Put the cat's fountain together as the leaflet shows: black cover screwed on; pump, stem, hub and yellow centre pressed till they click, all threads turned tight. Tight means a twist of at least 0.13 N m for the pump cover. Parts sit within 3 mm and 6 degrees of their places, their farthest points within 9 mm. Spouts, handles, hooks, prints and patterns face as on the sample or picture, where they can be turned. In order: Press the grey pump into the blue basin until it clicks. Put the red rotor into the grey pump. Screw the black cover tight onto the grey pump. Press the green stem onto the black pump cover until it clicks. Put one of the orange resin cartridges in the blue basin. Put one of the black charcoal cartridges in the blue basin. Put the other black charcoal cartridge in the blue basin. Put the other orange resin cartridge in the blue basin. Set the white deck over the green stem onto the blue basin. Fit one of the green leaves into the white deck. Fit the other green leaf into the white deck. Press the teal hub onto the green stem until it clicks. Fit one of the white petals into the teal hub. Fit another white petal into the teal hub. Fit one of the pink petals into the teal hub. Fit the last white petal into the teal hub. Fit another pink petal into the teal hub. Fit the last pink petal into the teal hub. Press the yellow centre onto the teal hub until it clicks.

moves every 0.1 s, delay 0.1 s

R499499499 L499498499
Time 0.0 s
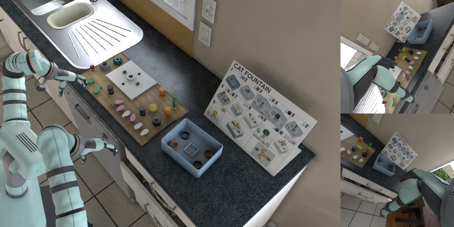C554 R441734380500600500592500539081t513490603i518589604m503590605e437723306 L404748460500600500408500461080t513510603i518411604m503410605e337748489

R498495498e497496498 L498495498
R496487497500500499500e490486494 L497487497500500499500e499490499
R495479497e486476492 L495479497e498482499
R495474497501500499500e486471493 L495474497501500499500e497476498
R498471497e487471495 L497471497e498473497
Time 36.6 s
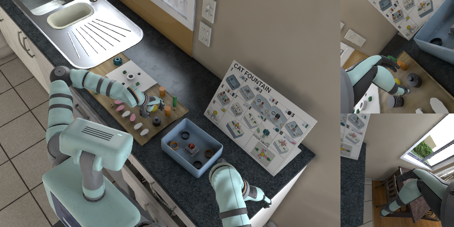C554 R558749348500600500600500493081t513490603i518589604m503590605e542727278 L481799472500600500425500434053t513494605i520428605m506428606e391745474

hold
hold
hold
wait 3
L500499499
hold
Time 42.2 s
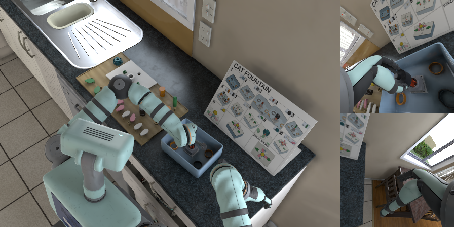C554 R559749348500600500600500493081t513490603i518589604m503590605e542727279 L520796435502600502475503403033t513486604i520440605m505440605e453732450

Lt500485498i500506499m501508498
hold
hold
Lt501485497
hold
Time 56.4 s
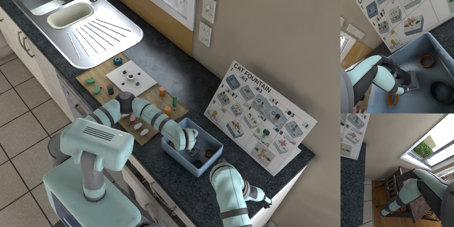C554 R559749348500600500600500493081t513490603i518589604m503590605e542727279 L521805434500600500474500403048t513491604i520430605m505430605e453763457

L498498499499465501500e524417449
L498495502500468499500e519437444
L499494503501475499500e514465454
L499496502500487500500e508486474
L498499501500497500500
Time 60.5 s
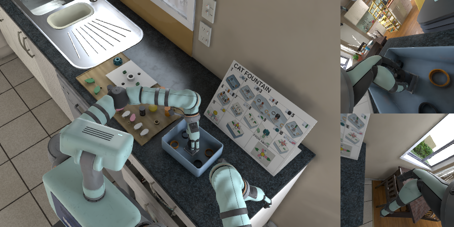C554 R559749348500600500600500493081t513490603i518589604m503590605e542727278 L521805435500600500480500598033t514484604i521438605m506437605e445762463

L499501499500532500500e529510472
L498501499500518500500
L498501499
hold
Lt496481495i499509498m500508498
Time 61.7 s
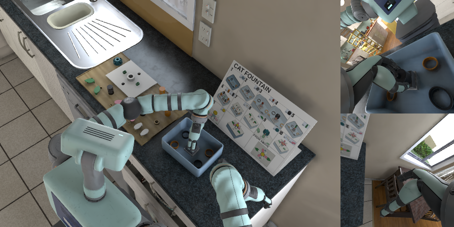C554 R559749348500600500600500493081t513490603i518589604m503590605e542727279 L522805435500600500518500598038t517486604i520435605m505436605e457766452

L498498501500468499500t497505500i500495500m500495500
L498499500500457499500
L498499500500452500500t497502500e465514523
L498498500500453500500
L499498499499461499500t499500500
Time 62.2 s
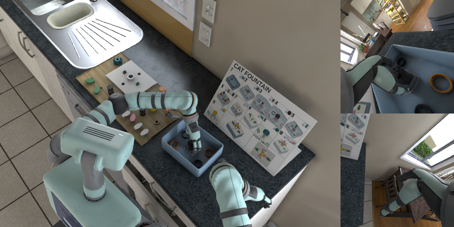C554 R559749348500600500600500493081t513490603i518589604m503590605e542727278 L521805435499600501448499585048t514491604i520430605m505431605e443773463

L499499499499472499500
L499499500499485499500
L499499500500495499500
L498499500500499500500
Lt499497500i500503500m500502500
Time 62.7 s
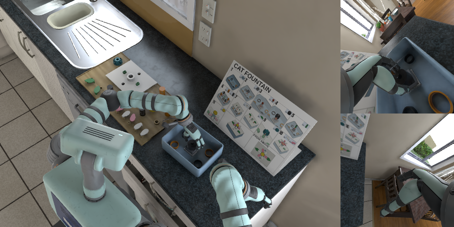C554 R559749348500600500600500493081t513490603i518589604m503590605e542727278 L522805435500600500421500561048t513491604i520430605m505431605e435773468

Lt499495500i500505500m500505500
Lt500495500i500505500
Lt500495500i500505500m500505500
L499499500t500496500i500505500m500505500
Lt500496500i500505500
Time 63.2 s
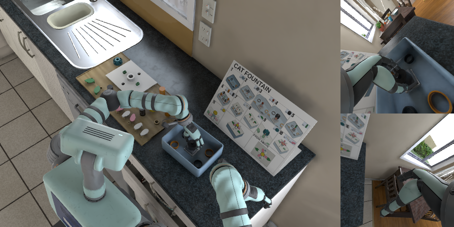C554 R559749348500600500600500493081t513490603i518589604m503590605e542727278 L521805435500600500421500561037t513486605i520436605m505436605e435773468

Lt500498500i500501500m501500500
Lt501490498i499504499m500503499
Lt501482497i499507499m500507498
Lt501479495i499510498m500509497
Lt502479495i499511498m500510497
Li499512498m500511497
hold
L498501499
L498503499500502500500
L498503500500519500500
L499503500500537500500
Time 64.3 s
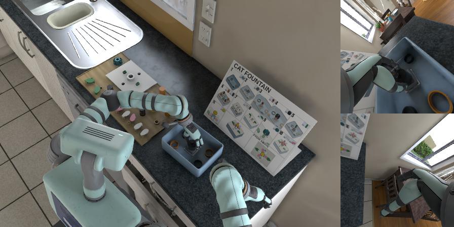C554 R559749348500600500600500493081t513490603i518589604m503590605e542727278 L522805435500600500422500562033t513484604i521438605m506439605e435773468

L499502500500530500500
Lt494479494m500506498
Lt490479495
L498502500
Lt495484497i499509498m500505499
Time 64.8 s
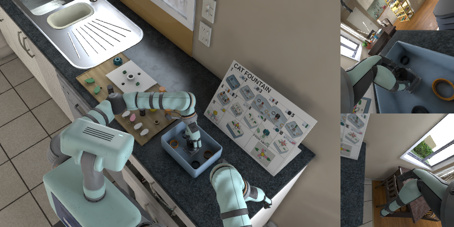C554 R559749348500600500600500493081t513490603i518589604m503590605e542727279 L522805435500600500449500586032t521484604i520437605m505441604e441774464

L499501500t497494499i500504499m500502499
L499499500t501500500i501500500m501500500
Lt500501500i500499500m500499500
L498499500t499502500i500498500m500498500
Lt498502500i500498500m500497500
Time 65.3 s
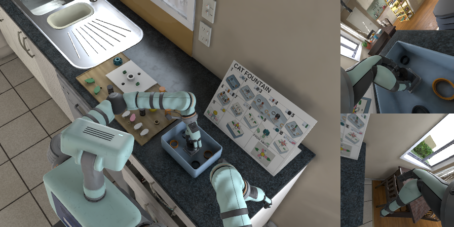C554 R559749348500600500600500493081t513490603i518589604m503590605e542727279 L522805435500600500449500586035t522486604i520436605m505440604e441774464

Lt498505500i500495500m500493500
Lt495505500i500495500m500491501
Lt494504500
L499498500t494501500i500499500
L499492500m501499500
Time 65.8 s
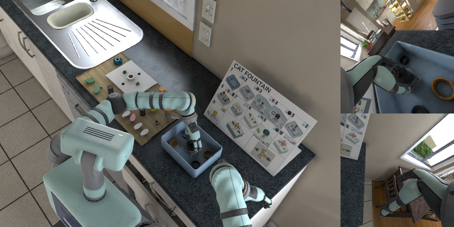C554 R559749348500600500600500493081t513490603i518589604m503590605e542727278 L521805435500600500449500586048t516491604i520430605m505431605e441774464

L498485500t498500500
L498479500
L498476501t499497500i500502500m500502500
L497479505500499500500t499491500i500508500m500508500
L496483511500498500500i500509500m500509500
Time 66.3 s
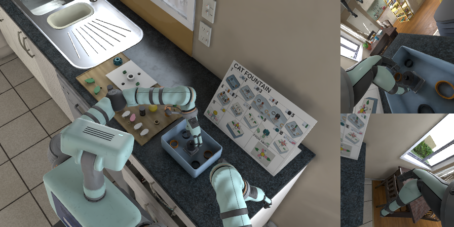C554 R559749348500600500600500493081t513490603i518589604m503590605e542727278 L521796436500600500449500586046t513490604i520431605m506431605e441769465

L493488523500495500500i500502500m500502500
L489491535500493500500t500501500i500501500m500501500
L487495543500491500500t500497500i500505500m500505500
L486498548500490500500t500496500i500505500m500505500
L485500551500490500500i500504500m500504500
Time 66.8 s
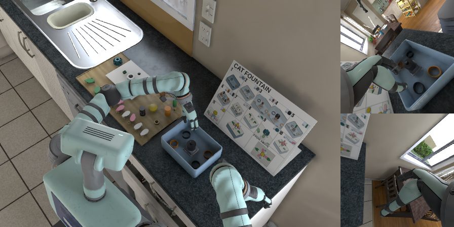C554 R559749348500600500600500493081t513490603i518589604m503590605e542727279 L517792453500600500439500579030t513483604i520440605m506440605e435765468

L485501551501490500500t500493499i500503499m500503499
L485501550501489500500t500499500i500501500m500501500
L486500550500489500500
L486500550500489500500
L486500548501490500500
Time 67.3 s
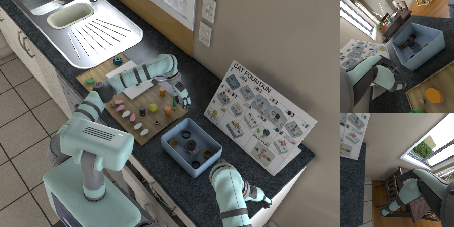C554 R559749348500600500600500493081t513490603i518589604m503590605e542727278 L509793482500600499424501565023t513479604i520442605m506442605e428764471

L488500541501491500500
L491500531501493500500
L495499516
L498498504501499500500
hold
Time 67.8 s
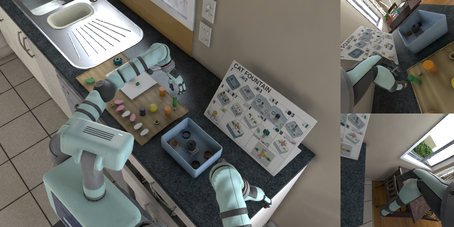C554 R559749348500600500600500493081t513490603i518589604m503590605e542727278 L505793499500600500417500556024t513479604i520442605m506442605e430762471

hold
hold
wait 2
L499499498
hold
hold
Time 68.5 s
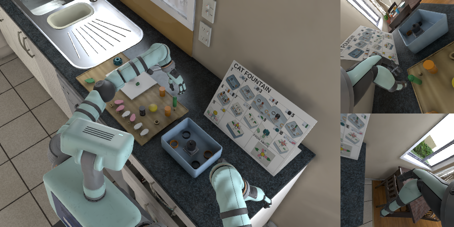C554 R559749348500600500600500493081t513490603i518589604m503590605e542727278 L505793498500600500417500555024t513479604i520442605m506442605e430762471

L496507495
L494515492
L495515494
L497513497
L499507498
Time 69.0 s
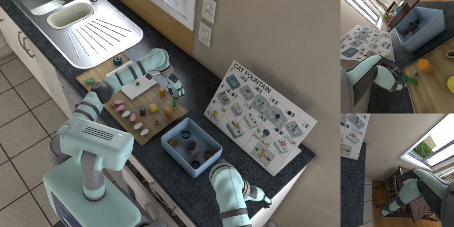C554 R559749348500600500600500493081t513490603i518589604m503590605e542727278 L503799496500600500417500555024t513479604i520442605m506442605e426766472

L499501499
hold
Lt500498500i500503500m500503500
Lt500495500i500505500m500505500
Li500505500m500505500
Lt500496500i500505500m500505500
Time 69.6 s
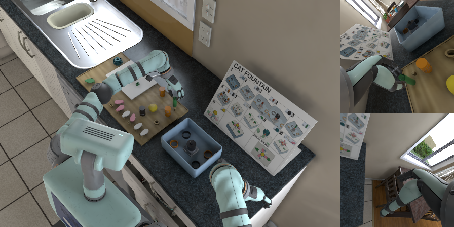C554 R559749348500600500600500493081t513490603i518589604m503590605e542727278 L504801496500600500417500555020t513477604i520445605m506445605e425768472

Lt500496500i500505500m500505500
Lt500496500i500506500m500505500
Lt500496500i500506500m500505500
Lt500501500i500506500m500501500
Lt500496499i500502499m500502499
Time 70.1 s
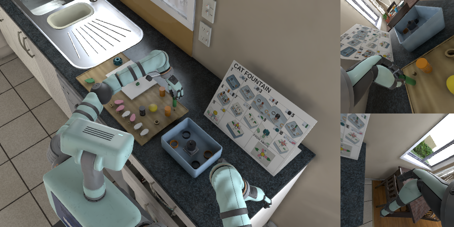C554 R559749348500600500600500493081t513490603i518589604m503590605e542727278 L504801496500600500417500555008t513473605i520452606m506451606e425768472

Lt501490497i499503498m499504498
Lt501487496i499503498m499505498
Li499504498
Li499506498m500506497
Lt501490497
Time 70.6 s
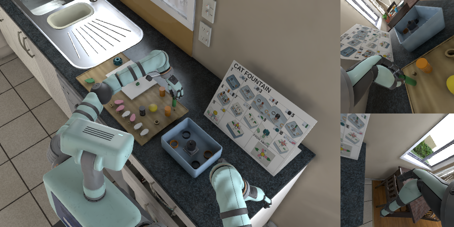C554 R559749348500600500600500493081t513490603i518589604m503590605e542727278 L504801496500600500417500555006t513471604i520453606m505452606e425768472

Lm500507497
Lt501489497
hold
hold
L499490499t501488496i498506498m499507496
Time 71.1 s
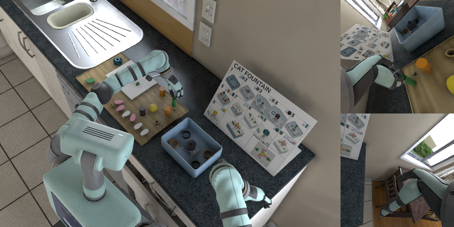C554 R559749348500600500600500493081t513490603i518589604m503590605e542727278 L504801496500600500417500555006t513471604i521453606m506452606e425768472

L499481497500499500500
L500473493500498500500m499508496e500484501
L502468488500496500500t502488496i498507497
L504469481500493500500t503488496i498508496m500504498
L506474473499491500500t503487496i498509497
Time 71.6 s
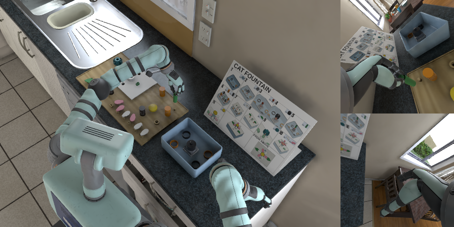C554 R559749348500600500600500493081t513490603i518589604m503590605e542727278 L505789492500600500414500551004t512470604i520453606m505455604e424761473

L508478465499488500500i498509497
L510482458499485501500
L511487453499483501500
L512491450499482500500
L513496449498482500500
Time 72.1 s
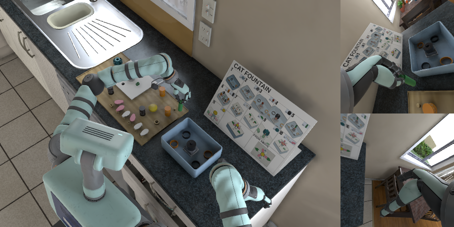C554 R559749348500600500600500493081t513490603i518589604m503590605e542727278 L511780471498600499403499526003t513470604i520453606m505455604e419756474

L513497450498482500500
L513497450499481500500
L512498451499482500500
L510500457498484500500
L508503465498487500500
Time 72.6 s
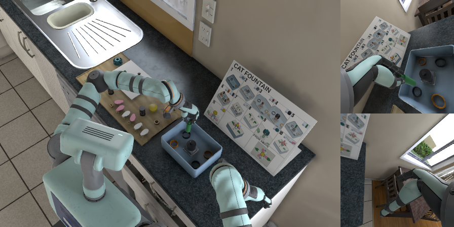C554 R559749348500600500600500493081t513490603i518589604m503590605e542727278 L518779443499600498400498492003t513470604i520453606m505455604e426747471

L504507477499492500500
L501509488499496499500i498510496m500503499
L499505496499498499500t502489496i498509496m500502499
Lt502491497i498508497m500501500
hold
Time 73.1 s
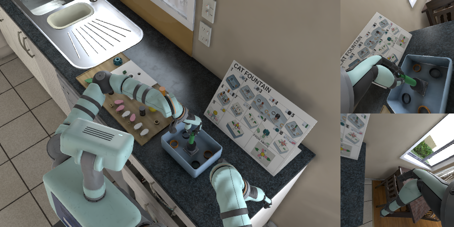C554 R559749348500600500600500493081t513490603i518589604m503590605e542727279 L520783435499600496402499480004t513470604i521453606m505454604e433745468

L499498499
L499499499
L498501500501500501500
L498503500
L498503500501500500500
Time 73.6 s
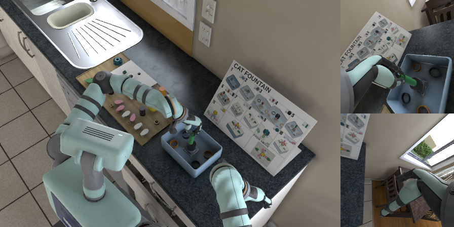C554 R559749348500600500600500493081t513490603i518589604m503590605e542727278 L520783435499600497402498480004t513470604i520453606m505454605e433745468

L498504500
L498505500
L498507500
L499509500t503488496i498509496
L499511501t503486496m500502500
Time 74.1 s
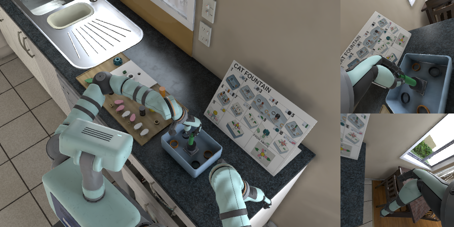C554 R558749348500600501600500493081t513490603i518589604m503590605e542727278 L520785434499600497402499480004t512471604i520454605m505455604e433746468

L499511502t502485495i498507497m500504498
Li498506498
Lm500503499
hold
hold
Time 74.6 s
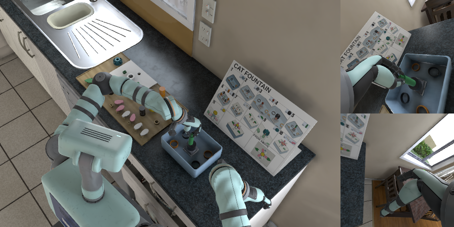C554 R558749348500600501600500493081t513490603i518589604m503590605e542727279 L520785434500600497402499480004t512472604i520454605m505456603e433746468

L500507502
L500503502
L499500502
L498497501501500500500
L497495499502500497500
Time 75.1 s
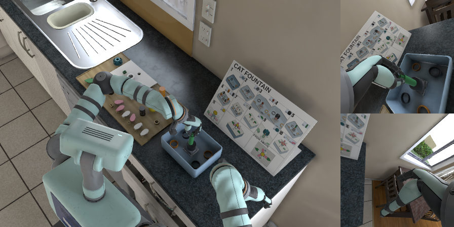C554 R559749348500600500600500493081t513490603i518589604m503590605e542727279 L521785435499600497402498480004t513471604i520453606m505455604e433746468

L497494498503500496500t501487496i498508497m500505498
L497496498502500497500i498509497
Lm499505497
hold
hold
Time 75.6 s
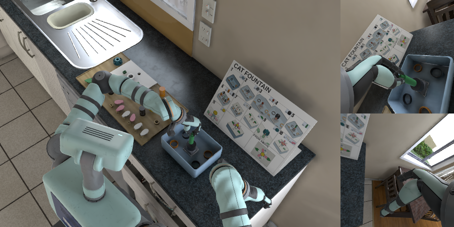C554 R559749348500600501600500493081t513490603i518589604m503590605e542727278 L520783434503600500402503480003t512471604i520453606m505455604e432745468

hold
hold
L498499501
hold
hold
hold
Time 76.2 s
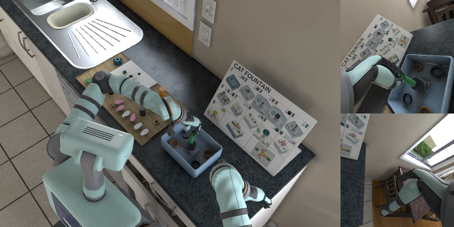C554 R559749348500600500600500493081t513490603i518589604m503590605e542727278 L520783435503600500402503480003t512470604i520453606m504456604e432745469

L499499501498500499500
L499501501497500499500
L499503501498500499500
L499504501
L499505500
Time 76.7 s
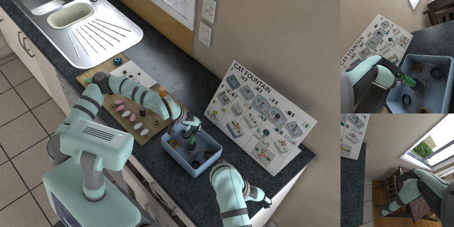C554 R559749348500600500600500493081t513490603i518589604m503590605e542727278 L521785435504600497402504480003t512470604i520453606m504456604e431747469

L498506499
L498505500
L499504500
hold
hold
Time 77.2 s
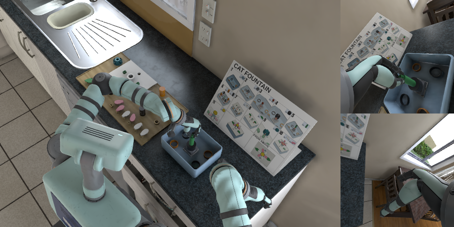C554 R559749348500600501600500493081t513490603i518589604m503590605e542727278 L521787435504600497402504480003t512470604i520454606m504456604e431749469

hold
L499504500
L499506500
L498507500t503488496
L499509501
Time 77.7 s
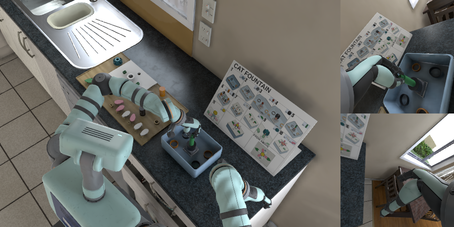C554 R558749348500600501600500493081t513490603i518589604m503590605e542727278 L520788435505600497402504480003t512471604i520454606m504456604e431749469

L499511501t502487496i498507497m500504499
L499512501
L499513501
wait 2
L499509501
L499505501
